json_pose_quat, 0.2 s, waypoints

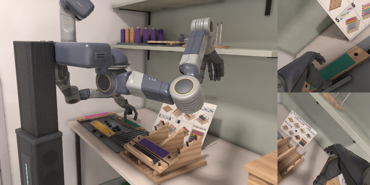R 429 -426 453, 0 0 -100, 100 0 0, 96, tips 15 -12 123, 21 106 124, 4 106 125, -13 107 122, -28 104 102. L 674 247 52, 3 -1 -100, -97 25 -3, 61, tips 15 -8 124, 24 -84 125, 6 -85 125, -10 -40 66, -21 -39 60. Base. Camera -504 -848 604, 74 64 -21, 66 -75 2
{"right": {"position": [0.429, -0.426, 0.453], "rotation": [0.001, -0.707, -0.707, 0.000], "gripper": 0.096, "thumb": [0.015, -0.012, 0.123], "index": [0.021, 0.106, 0.124], "middle": [0.004, 0.106, 0.125], "ring": [-0.013, 0.107, 0.122], "little": [-0.028, 0.104, 0.102]}, "left": {"position": [0.674, 0.247, 0.052], "rotation": [0.012, -0.612, 0.790, -0.012], "gripper": 0.061, "thumb": [0.015, -0.008, 0.124], "index": [0.024, -0.084, 0.125], "middle": [0.006, -0.085, 0.125], "ring": [-0.010, -0.040, 0.066], "little": [-0.021, -0.039, 0.060]}, "base": [0.000, 0.000, 0.000]}

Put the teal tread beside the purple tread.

{"right": {"position": [0.429, -0.427, 0.453]}, "left": {"position": [0.674, 0.247, 0.028], "rotation": [0.014, -0.610, 0.792, -0.015], "gripper": 0.062, "thumb": [0.015, -0.009, 0.124], "index": [0.024, -0.085, 0.125], "ring": [-0.010, -0.040, 0.065]}}
